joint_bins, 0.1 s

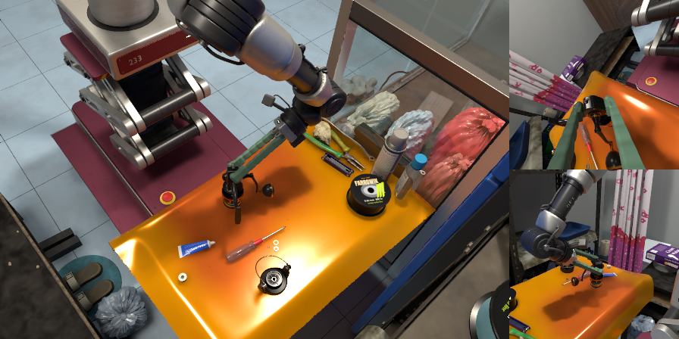R joints 4 80 41 93 101 -99 36, 475 -2 138, -15 -83 -54, -75 45 -49, 41. Torso joints 27. Camera 898 -342 909, -42 40 -82, 64 77 4

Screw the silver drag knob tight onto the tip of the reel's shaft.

127 128 128 124 130 128 140 84 128
